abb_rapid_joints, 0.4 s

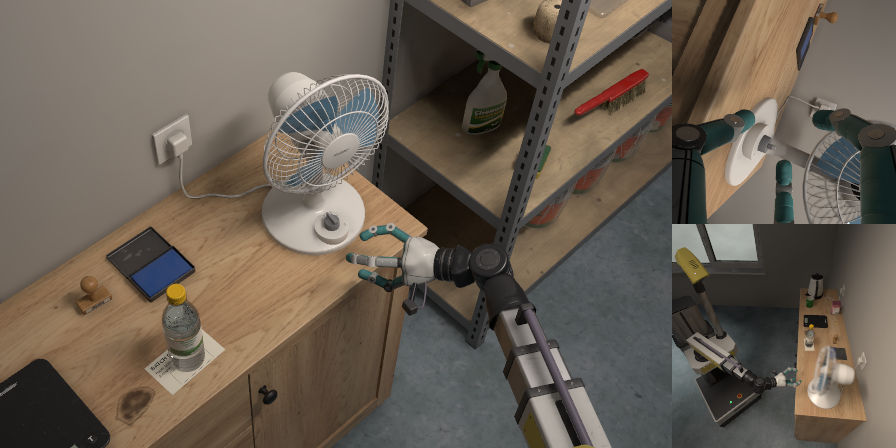R joints -15 58 58 69 -59 -64, 657 371 86, 29 91 -30, 33 20 92, 63, tips 0 -40 147, 34 20 146, -34 20 147. Torso joints 481. Camera -352 446 1464, 62 -1 -79, 2 -100 4
MoveAbsJ [-15.5,57.6,57.6,69.1,-58.5,-64.1], vmax, fine, tool0;
g_MoveTo 63.4;
Set_thumb [0.0,-40.1,146.7];
Set_index [34.1,19.7,146.3];
Set_middle [-34.4,19.7,146.6];
Set_torso [481.1];

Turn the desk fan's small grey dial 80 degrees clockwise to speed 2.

MoveAbsJ [-12.4,101.1,101.1,66.9,-64.1,-77.9], vmax, fine, tool0;
g_MoveTo 64.0;
Set_thumb [0.0,-40.3,146.8];
Set_index [34.0,19.9,146.6];
Set_middle [-33.9,20.2,146.9];
